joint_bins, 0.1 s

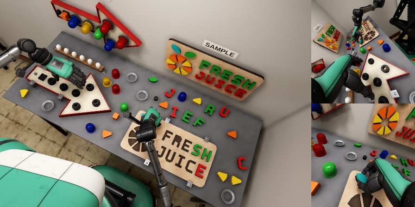R joints 19 18 -39 114 3 -75 60, 468 -10 37, 7 33 -94, 99 -15 2, 11, tips 15 29 124, 15 65 125, 7 45 62, -10 43 56, -22 42 51. L joints 45 81 -43 98 118 -74 -71, 423 346 146, 1 -1 -100, -17 99 -1, 96, tips 15 12 123, 21 -106 124, 4 -106 125, -13 -107 122, -28 -104 102. Torso joints 286. Base. Camera 158 -150 960, 39 12 -91, 43 -90 7

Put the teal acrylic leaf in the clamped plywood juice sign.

131 125 125 125 125 120 128 0 128 128 128 128 128 128 128 128 128 128 128 128 128 128 128 128 128 128 128 128 128 128 255 128 128 128 128 128 128 128 128 128 128 128 128 128 128 128 128 128 128 128
